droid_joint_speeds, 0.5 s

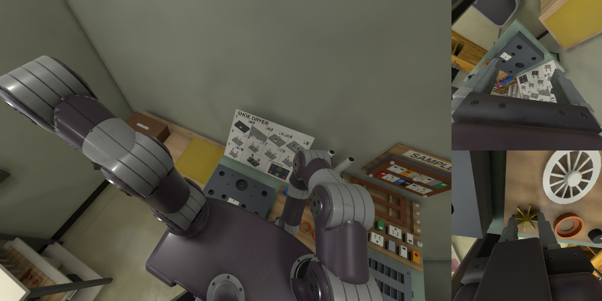R joints -22 67 42 103 0 -32 1, 218 -123 35, 0 0 -100, 36 -93 0, 38. L joints 85 17 24 112 22 50 -157, 145 436 353, 25 -37 -90, 82 57 -1, 94. Torso joints 888. Base. Camera 3 33 969, 47 24 -85, 45 -89 0

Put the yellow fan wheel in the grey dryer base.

[0.00, 0.00, 0.01, 0.00, 0.00, -0.02, -0.01, 1.00, 0.00, 0.00, 0.00, 0.00, 0.00, 0.00, 0.00, 0.00, 0.000, 0.000, 0.000, 0.000]
